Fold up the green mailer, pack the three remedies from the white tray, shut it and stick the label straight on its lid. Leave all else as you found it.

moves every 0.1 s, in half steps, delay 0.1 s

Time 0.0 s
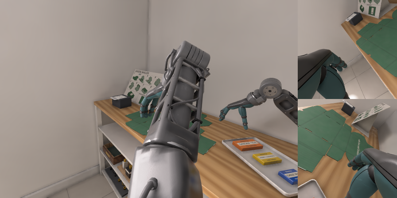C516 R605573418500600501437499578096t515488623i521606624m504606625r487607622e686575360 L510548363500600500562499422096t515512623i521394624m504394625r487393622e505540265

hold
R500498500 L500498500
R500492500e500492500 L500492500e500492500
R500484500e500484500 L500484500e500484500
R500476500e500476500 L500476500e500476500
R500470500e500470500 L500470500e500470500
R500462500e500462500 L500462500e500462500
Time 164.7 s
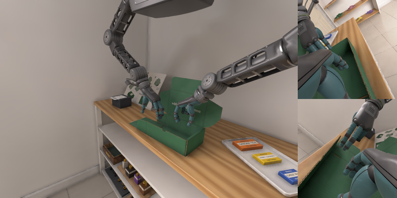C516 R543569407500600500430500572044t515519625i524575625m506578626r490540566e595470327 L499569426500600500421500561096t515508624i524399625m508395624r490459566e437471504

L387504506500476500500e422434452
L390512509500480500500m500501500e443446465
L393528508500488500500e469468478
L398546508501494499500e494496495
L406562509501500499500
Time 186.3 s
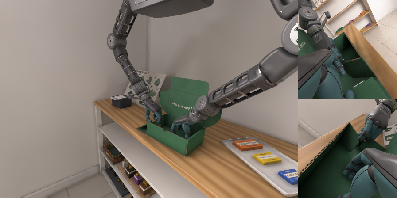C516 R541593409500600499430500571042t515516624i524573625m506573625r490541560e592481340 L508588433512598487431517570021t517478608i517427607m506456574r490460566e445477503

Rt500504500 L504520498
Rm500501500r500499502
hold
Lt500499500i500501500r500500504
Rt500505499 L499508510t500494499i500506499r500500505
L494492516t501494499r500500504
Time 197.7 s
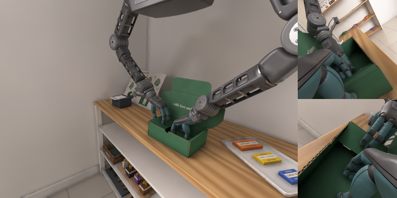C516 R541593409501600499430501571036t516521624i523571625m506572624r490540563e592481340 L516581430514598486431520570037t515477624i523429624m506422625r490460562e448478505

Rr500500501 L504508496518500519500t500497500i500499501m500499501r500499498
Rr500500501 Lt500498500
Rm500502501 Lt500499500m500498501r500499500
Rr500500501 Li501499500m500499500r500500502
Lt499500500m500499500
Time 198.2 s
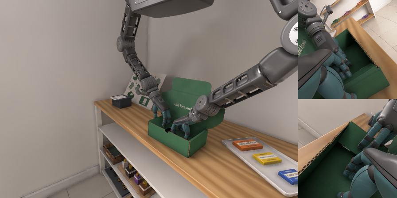C516 R541593409501600499430501571036t517521624i523572625m506572625r490541564e592481340 L516582430503600497429505571039t515478624i523428625m507421625r490459560e458480510

L501502499r500501503
L505502494m500499500
L505502494t500499500r500500502
Rt498498500 Lt501498500
Lt501495500
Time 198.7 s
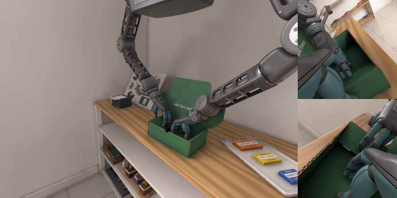C516 R541593409501600499430501571036t517521624i523572625m506572625r490540565e592481340 L517582429503600497429505571044t514482625i524427625m507420625r490459564e459481509

Lt501493499i499500500m500501500
Li499501500r500500498
Lt502489499i499502500m500503500
L504502496497502497500t502481496i499507499m500507498r500500498
Lt503471492i499512497m499511497r500499497
L504500496496502496500t503470491
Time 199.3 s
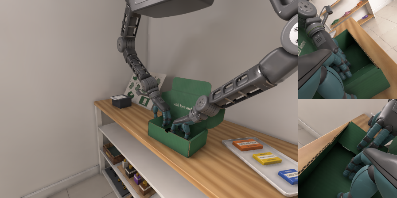C516 R540593409500600499430501571036t516520624i523571625m506572624r490540565e592481340 L517583429504600496430505571037t514480624i523430625m506426624r490459562e459481509

L504500496t503469491i500509498m500507498r500499497
L505500494494500495500t503470490m500504499r500499497
L505500494494500495500m500503499
L505500494493500493500i499504499r500499498
L505500494493500493500t503475492m500501500
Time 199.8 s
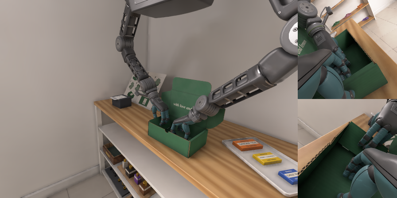C516 R540593409500600499430501571037t516519624i523570624m506571624r490540565e592481340 L515583431506600494430508571019t514471622i523438623m506435622r490457557e457480509

L504500496493500493500t503477492i499504499
L504500496493500493500
L503500497491500492500t503480493i500505499
L501502499490500491500
L503502497491500489500t503477492i499512497m500505499
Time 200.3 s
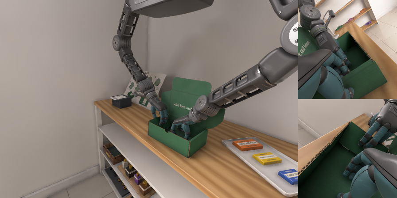C516 R540593409500600499430501571037t516519624i523570624m506571624r490540565e592481340 L514583432511599489431515570015t515466622i523437624m506436622r490457556e453479508

L501502496492500490500i498513496m500506499
L501506496494500495500i498513496m500506499
L503510497
L503512497
L503516497m500506498
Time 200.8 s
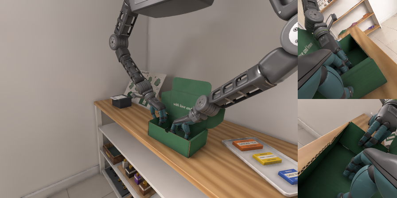C516 R540593409500600499430501571037t516519624i523570624m506571624r490540565e592481340 L514584432515598485431522570011t514464622i523438625m506437622r490457556e448478505

L501520499t504479492i499512496m500505498
L501522499
hold
L500522500
hold
hold
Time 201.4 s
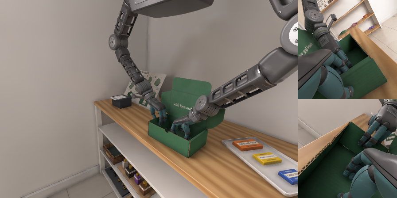C516 R540593409500600499430501571037t516519624i523570624m506571624r490540565e592481340 L514584432516598485432522570011t515464622i524438624m506438622r490456556e448479504

L501526499503500506500
L500528500508500510500
L500530500512500514500
L499530499512500514500
L497530500506500511500
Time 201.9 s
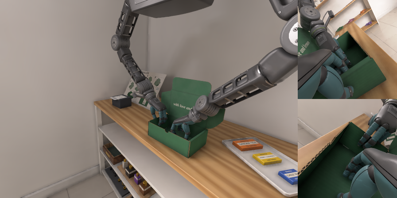C516 R540593409500600499430501571037t516519624i523570624m506571624r490540565e592481340 L514584432511599491431514571009t515463621i523440624m506439621r490456555e451479506

Lt503479492i498509497r500500501
hold
Lm500501500
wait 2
L497520500497498500500
L497512500496500496500
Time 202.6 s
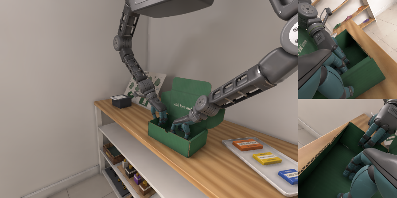C516 R540593409500600499430501571037t516519624i523570624m506571624r490540565e592481340 L514584432509599493431511572008t515463622i523441624m506440621r490456554e454479508

L497506500494500495500
L499500499494502495500
Lm499503499
L501500499496500499500i499510496
Lt503478491i499514495m500507498
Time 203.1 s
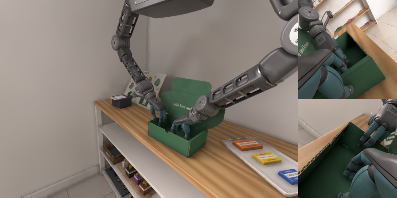C516 R540593409500600499430501571037t516520624i523571625m506572624r490540565e592481340 L513584433512599490432515572007t515462622i523440624m506439622r490456556e451479507

hold
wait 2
Li497513495
hold
hold
L501508496501500501500t503482493i498510496m499504498
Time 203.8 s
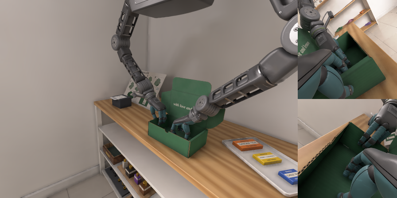C516 R541593409500600499430501571037t516520624i523571625m506572624r490540565e592481340 L513584433512599490432516572007t515461622i523440625m506440623r490456556e451479507

L501516496504500504500t502486495i499509497m499502499
L503522497505500507500t502488496i499508498m500501500
L503526497505500507500t501489497i499506499m500499501
L501528499506500508500t501490497i499505499
L500526497506498508500t501490497i499503499m500498500
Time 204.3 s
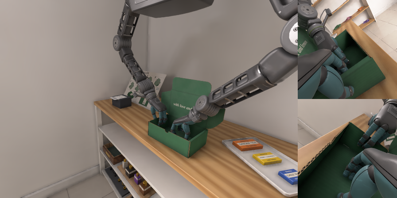C516 R540593409500600499430501571037t516520624i523571625m506571624r490540565e592481340 L514585432510599493432512572008t515464623i523443624m506439623r490457554e453479508

Lt501490497i500501499
Lm500499500
hold
Lt501490497m500499501
Lt501491497i499500500
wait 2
L497516500499500501500t500495499r500500501
L497510500t500499500i501500500r500500501
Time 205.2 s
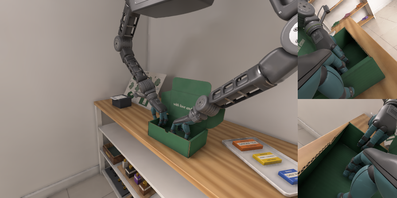C516 R540593409500600499430501571037t516520624i523571625m506572624r490540565e592481340 L514585432508600496431508572010t515465623i522443624m506437624r490457554e455480508

L499504499499500501500t500502500i501498500m500498500
L499500499t500504500i501495500m500495500
L500496500500500500500t500512500i500488501m500489501r500502502
L500490500501500501500t500519500i500483501m500487501r500502507
L503478500505500507500t500513500i500486501m500492501r500503507
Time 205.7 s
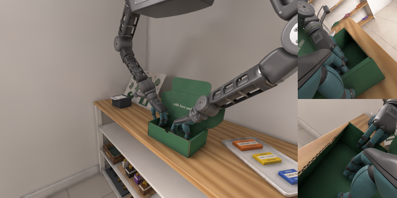C516 R541593409500600499430501571037t516520624i523571625m506572624r490540565e592481340 L514585432508600496431508572022t515471624i523438624m506431624r490457555e455480508

L504466501505498512500m500496501r500502506
L503450503505498512500i500496500r500500505e528484541
L495442506502502507500t500500501e511476542
L485440516495508490500r500500503e481462539
L473448527488514478500e452452535
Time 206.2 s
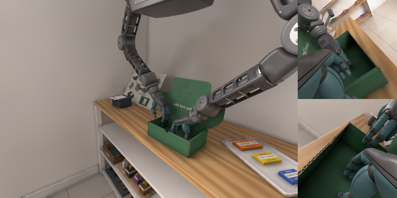C516 R541593409500600499430501571037t516520624i523571625m506572624r490540565e592481340 L514575432501600499431501572047t515484624i523423625m506423626r490460564e459477516

L465460533484518472500r500500501e439448526
L468472533483520471500e437452510
L468476533481522470500e435456498
L468476533483524471500e440460492
L474474535486524471500e457466499
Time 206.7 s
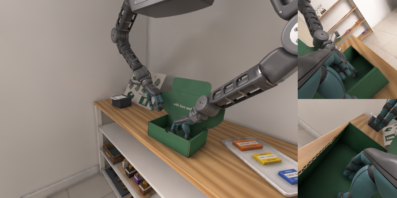C516 R541593409500600499430500571037t516520624i523571625m506572624r490540565e592481340 L508565439522596485445525580047t515484625i523422625m506422626r490460566e445465521

L481472534487526472500e476470508
L493468534492528474500e495474520
L500464530494532476500e508476526
L511462529499534480500
L518460527502534483500
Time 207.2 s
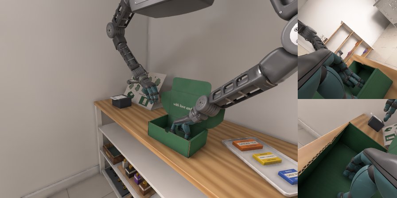C516 R541593409500600499430501571037t516520624i523571625m506572624r490540565e592481340 L505557446538587469473542586047t515484625i523422625m506422626r490460566e440457523

L527458527506536484500
L527458527508536485500
L531458525509536484500
L530458524509536484500
L530458524508536485500
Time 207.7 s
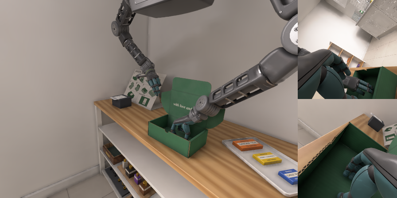C516 R541593409500600499430500571037t516520624i523571625m506572624r490540565e592481340 L511546452539583461506540592047t515484625i523422625m506422626r490460566e447452532

L528460525509534487500
L518474516505522491500
hold
L500500500
hold
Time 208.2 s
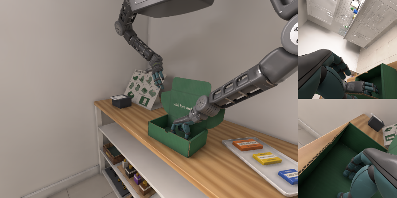C516 R541593409500600499430500571037t516520624i523571625m506572624r490540565e592481340 L517539457538582457530533589047t515484625i523422625m506422626r490460566e451449536

hold
hold
L508524488
L517546475
L524556465500498500500
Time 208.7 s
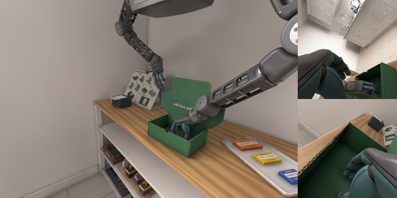C516 R541593409500600499430501571037t516520624i523571625m506572624r490540565e592481340 L518542455538582457530533589047t515484625i523422625m506422626r490460566e452451536

L521550468500492500500
L510532474500478500500
L500514482500466500500
L497502492501460501500
L501500496501458499500
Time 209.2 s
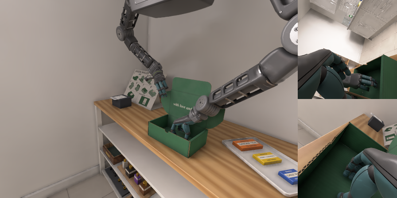C516 R541593409500600499430501571037t516520624i523571625m506572624r490540565e592481340 L521550449544582463515534593047t515484625i523422625m506422626r490460566e454459531

L504500496501458499500
L503500494500460500500
L504500493500460500500
L501498490499460499500
L496498486500458497500
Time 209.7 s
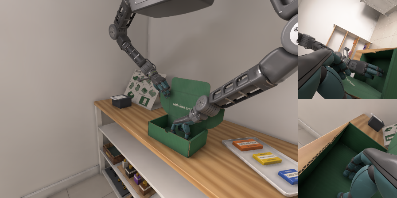C516 R541593409500600499430501571037t516520624i523571625m506572624r490540565e592481340 L523550448554582481482533593047t515484625i523422625m506422626r490460566e443459525

L496500486501458499500
L495500485500460500500
L498498485500460500500t501500499
L499498483501458499500t501499499
L500498482501458499500
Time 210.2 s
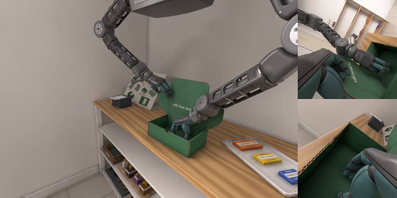C516 R541593409500600499430501571037t516520624i523571625m506572624r490540565e592481340 L522550445557582501451533581048t514485624i523422625m506423626r490460566e426460503

L500498482501458499500t502498500
L503498481500458497500
L503500479499456499500m500499499
L507500477500458500500t502498500e501476337
L511498470500458500500e517472340
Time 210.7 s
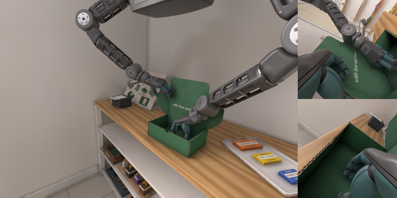C516 R541593409500600499430501571037t516520624i523571625m506572624r490540565e592481340 L522550442553582520426533559048t515485624i523422625m506423625r490460566e416457466

L517498464501462499500t501498501m500499501e531476358
L525498458501476499500t501497501m500500501e534486396
L534498456501494499500
L542496457501514499500
L539498465499528499500t502495500
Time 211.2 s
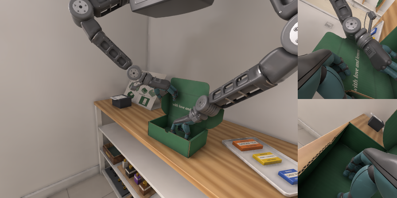C516 R541593409500600499430501571037t516520624i523571625m506572624r490540565e592481340 L526550433548582531416533544049t514486625i523422625m506422625r490460566e421453438

L525500482499524499500
Lt502494499
L501500496
L500498500500500500500
hold
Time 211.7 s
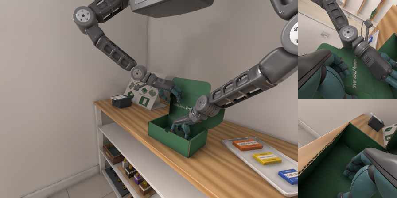C516 R541593409500600499430501571037t516520624i523571625m506572624r490540565e592481340 L531550429552582524423533554046t516483624i523422625m506422625r490460566e421459447

hold
R500500500500500500500
Lt500498500
Lt499498500
Lt499499500
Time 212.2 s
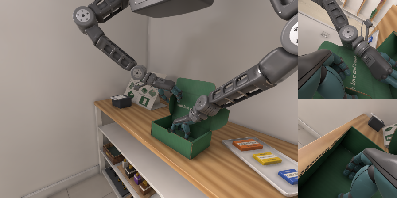C516 R540593409500600499430501571040t515519624i523574625m506573625r490540565e592481340 L531550429552582524423533554045t516482624i523422625m506422625r490460566e421459447

R500502500 L500502500
Lt500499500
R500500500 Lt500500499
Lt500500499
Lt500501500
hold
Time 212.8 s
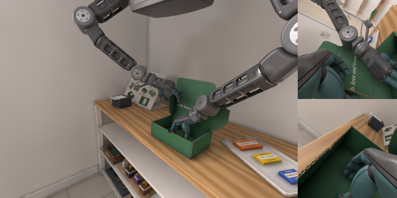C516 R541593409500600499430501571040t515519624i523574625m506573625r490540565e592481340 L531550429552582524423533554046t515483624i523422625m506422625r490460566e421459447

R500504497t500499500i500501500m500502500 L490500508500498500500
R501512496t500494501i500507501m500508501r500500501 L469500529500496500500
R501516496t500486500i500514500m500515500 L449502548497492500500
Rt500483500i500517500m500517500 L442508555492492503500
Rt500481500i500516500m501515500 L443514543485490505500
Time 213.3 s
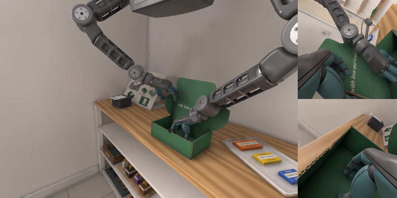C516 R540593409500600500430500571046t515518624i523578626m506579625r490540566e592481341 L525550434551582525421533552047t515484624i523422625m506422625r490460566e419456448

R505514491t500480500i500511499m501511500 L444520520476488508500
R508508485t500479499i500502499m501508500 L443524497469486510500
R512498478t500479498i500498500m500506500 L443526489467486510500
R513480474501500501500t500490499 L443526489467486510500
R511458475t500504501m500498501 L440528489467486510500
